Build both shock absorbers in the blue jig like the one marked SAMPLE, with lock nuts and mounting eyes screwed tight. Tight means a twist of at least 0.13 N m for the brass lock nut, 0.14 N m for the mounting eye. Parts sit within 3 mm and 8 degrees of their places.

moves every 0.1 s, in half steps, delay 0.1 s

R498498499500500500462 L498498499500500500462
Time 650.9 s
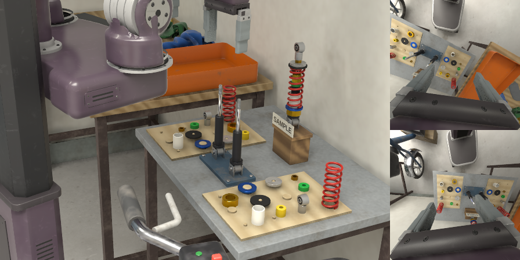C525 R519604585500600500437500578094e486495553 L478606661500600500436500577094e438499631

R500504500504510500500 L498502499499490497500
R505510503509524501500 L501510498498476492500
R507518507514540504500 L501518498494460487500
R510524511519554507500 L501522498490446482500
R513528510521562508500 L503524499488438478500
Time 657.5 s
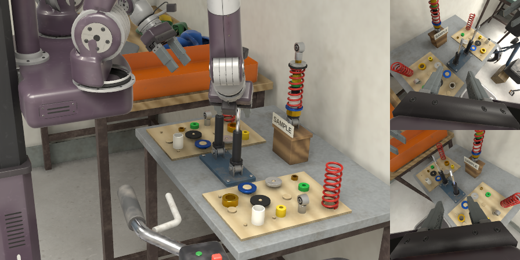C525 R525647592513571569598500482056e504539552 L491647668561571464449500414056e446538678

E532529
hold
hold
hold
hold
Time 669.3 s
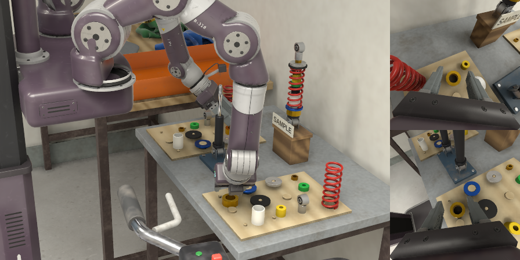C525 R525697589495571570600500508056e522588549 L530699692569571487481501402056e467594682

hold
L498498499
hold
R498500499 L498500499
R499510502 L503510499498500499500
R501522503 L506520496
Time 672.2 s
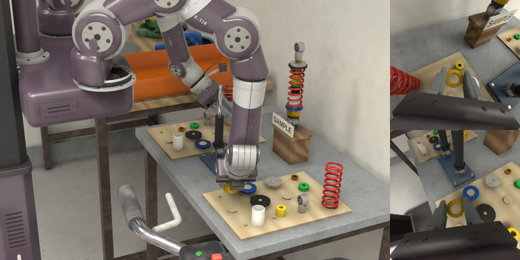C525 R526691594495571570600500507040e521579554 L530692686568571482473501404040e467585679

R504400544 L482402439497528501500
R504400544 L482402439497528501500
R502400543 L483402440497528501500
R503400541 L483402440498528499500
R504400544 L480402438500528500500
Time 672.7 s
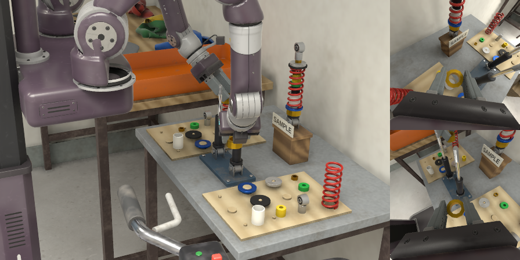C525 R527665605496571570600499507040e514554563 L526667671562571466451500413040e465560673

R504404550 L480404434499528502500
R507420562502498501500 L477420424497528501500
R509440572 L474440416497528501500
R508464565 L478464428498522499500
R506484549 L483484446500516500500
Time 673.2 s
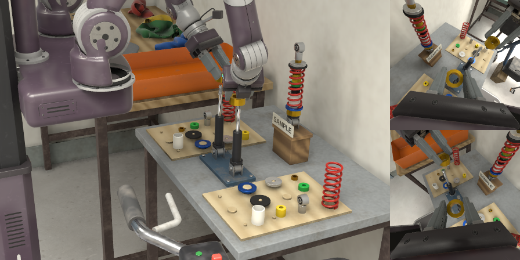C525 R529645620495571570600500508040e506541572 L520647652552571452432500426040e460544663

R502494525 L490494469
hold
hold
hold
hold
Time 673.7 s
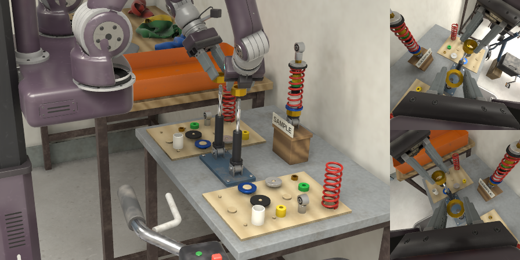C525 R530644625495571570600500508040e506541574 L519645647550571450429500430040e460543662

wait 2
R501508498 L502508501
R503522497 L504522502
R503550499 L504550502
R501578498 L502578501500500500500
R498590499 L499590502
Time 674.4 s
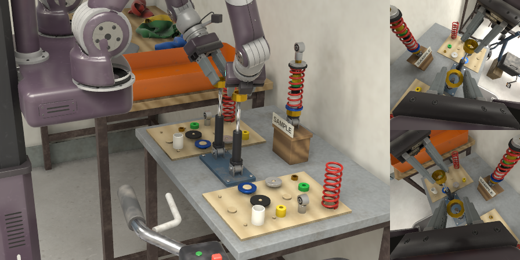C525 R531652625494571571600500508040e511550575 L520653647549571449428500430040e465552664

R498588499 L497588501
R497566497 L497566501
R495542496 L496540498
R497526497 L496526498
R496524498 L498522499
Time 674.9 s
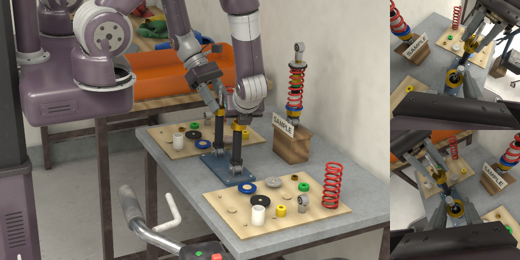C525 R531670625494571571600500508040e515564577 L520672647549571449429500430040e469566666

R498530499 L499530502
R498542499 L497542501
R498556499 L500556500
R498568499 L500568500
R499564497 L499564502
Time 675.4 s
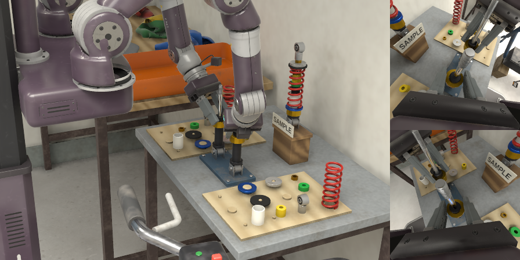C525 R531684625494571571600500508040e518576578 L520685647549571449428499430040e472578668

R499554497 L499554502
R499536497 L500534500
R496520498 L500518500
hold
hold
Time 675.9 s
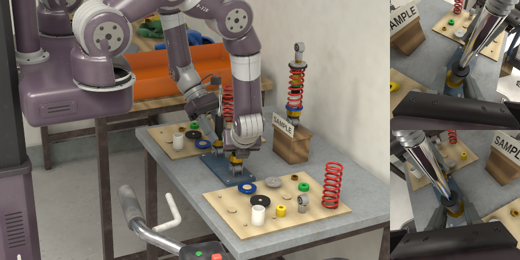C525 R531692625495571571600500508040e519585579 L519694647549570449429500430040e473586668

hold
R498500499499500502516 L499502502500500500516
hold
hold
R498496499
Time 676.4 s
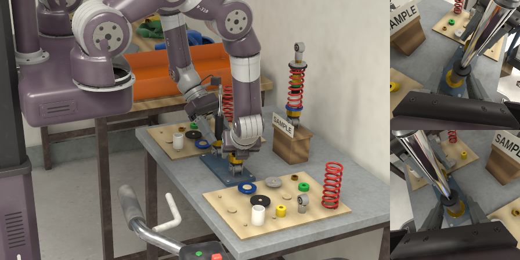C525 R531693625494571570600500508056e519585579 L520694648549570449429499430056e473587668

hold
hold
hold
hold
R506506476501500498506 L486506520500492500506
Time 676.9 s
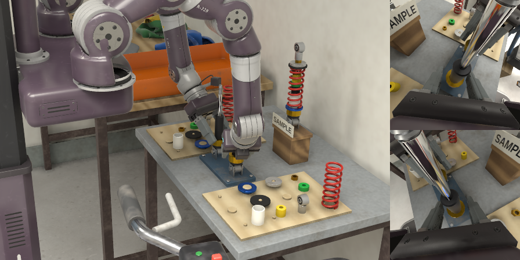C525 R531693625494571570600500508056e519585579 L520694648549570449429499430056e473587668

R514512449 L471512544501482498500
R520520428 L458518562501474498500
R524522419 L453522573502470501500
R521520430 L459520565502472501500
R515514452 L471514544502480501500
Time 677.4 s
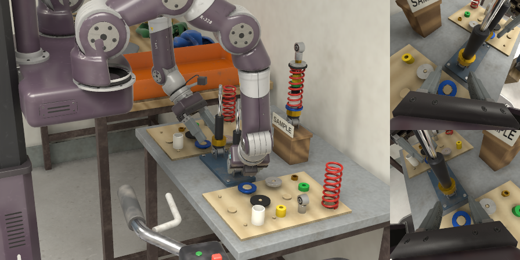C525 R536698608495570571600500508062e523590565 L510699663559570461445500416062e464590677

R509506476 L485508524
hold
hold
hold
hold
R499510497 L499508497
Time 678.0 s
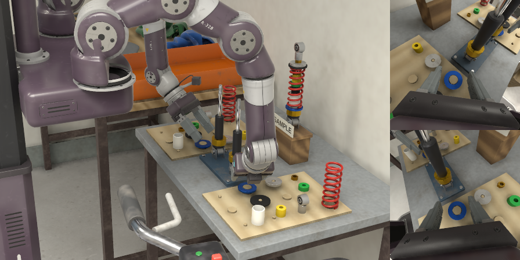C525 R537699605495570571600500508062e524591562 L508700666561571464449500414062e462591678

R501522498 L499520497
R501528498 L499526497
R500526500 L500526500
R498520499 L498520499
R498510499 L497512501
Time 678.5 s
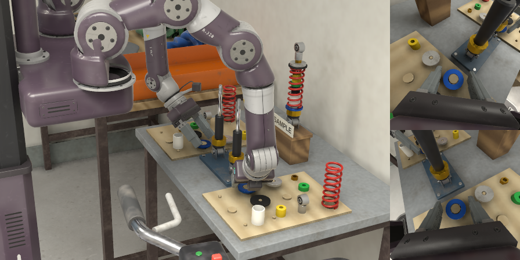C525 R537705604494570571600500508062e524598562 L509706665560571464449500414062e463597678

R498504499
hold
hold
R498498499500500500460 L498498499500498500460
R498498499500500500460 L498498499498498499460
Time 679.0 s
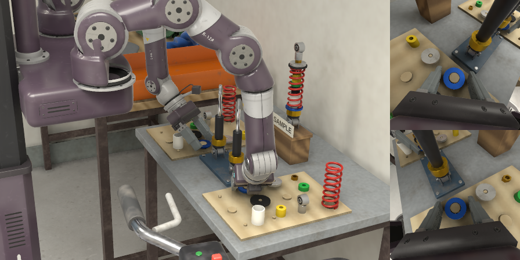C525 R537706604495571571600500508062e524598562 L508707665561571464449500414062e463598678

R498498499500500500460 L498498499498500499460
R498498499500500500490 L498498499501500498490
R498498499500500500490 L498498499501500498490
R498498499500500500490 L498498499500500500490
hold
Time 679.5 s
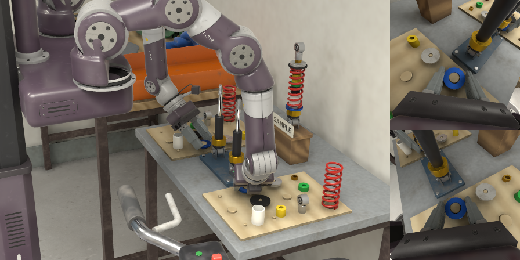C525 R537706604494571571600500508048e524598562 L508707665561571464450500414049e462598678

hold
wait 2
R500482500 L501482498
R499462502 L501464498500502500500
R495442506 L501442494500506500500
R493428510500500500500 L501426487500508500500
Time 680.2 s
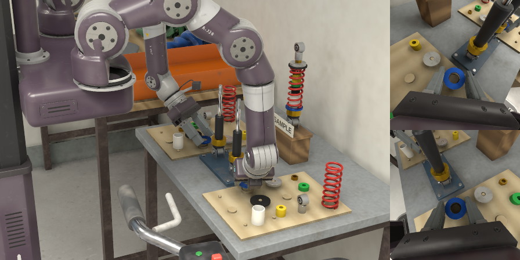C525 R537697605495571570600500507048e524591563 L509698665560571463448500415049e463591678

R493412515 L505412485500510500500
R494402517 L506404483498512499500
R492398518 L507398484498512499500
R493398516 L507398484498512499500
R493400516 L506400483497512501500
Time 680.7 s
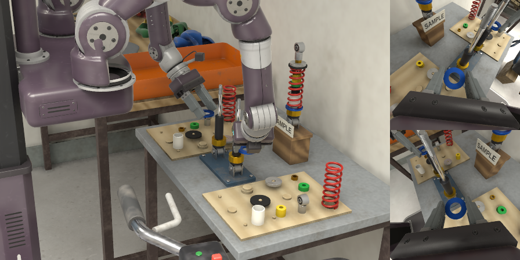C525 R536674609496571570600499507048e520567565 L511675661557571459441501419049e462568674

R494398519 L506400483497512501500
R493398521 L508400482500512500500
R490404526 L511404476500512500500
R483424543 L520422461497514501500
R478446558 L531446446497514501500
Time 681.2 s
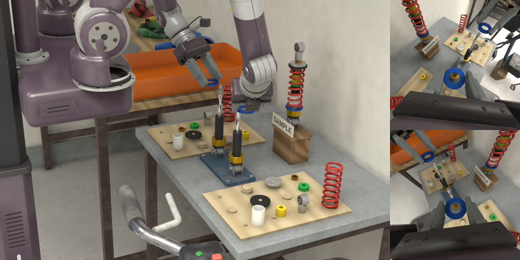C525 R534650616495571570600499507048e510546569 L514651655552571453433500426049e459547667

R481472555 L531472451498512499500
R486492540 L524492462
R492500523 L512500479
L501500492500502500500
hold
